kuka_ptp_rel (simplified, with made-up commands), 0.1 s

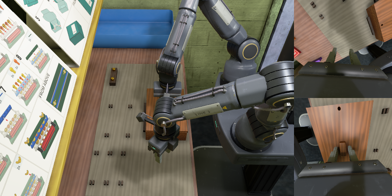R joints -14 44 25 106 -43 55 -24, 392 2 105, 0 0 -100, 100 0 0, 33. L joints 14 15 9 107 -26 60 -28, 412 293 179, 0 0 -100, -60 -80 0, 41. Torso joints 510. Base. Camera 453 840 1050, 2 -68 -73, -100 -2 0

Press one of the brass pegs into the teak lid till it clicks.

R: PTP_REL {A1 -0.07, A2 -0.33, A3 0.22, A4 -0.19, A5 0.36, A6 0.49, A7 -0.19}
